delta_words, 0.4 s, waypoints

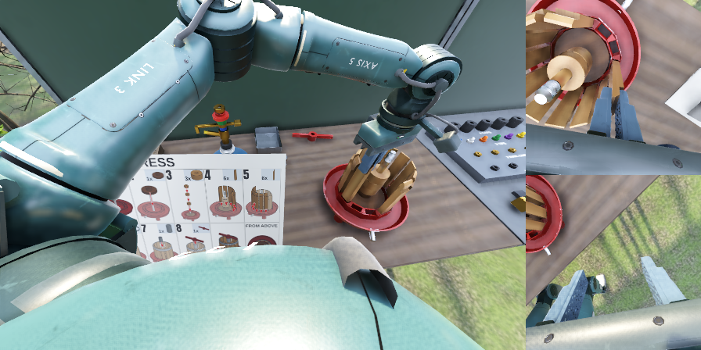R 478 223 65, 10 96 25, 93 0 -37, 66. L 243 331 300, 0 100 1, -93 1 -38, 7. Base. Head 22 50. Camera 535, 0 77 64, 100 0 0

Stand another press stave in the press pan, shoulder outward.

R right 0 L down 11 near 1 close 6 B500500500 E500500
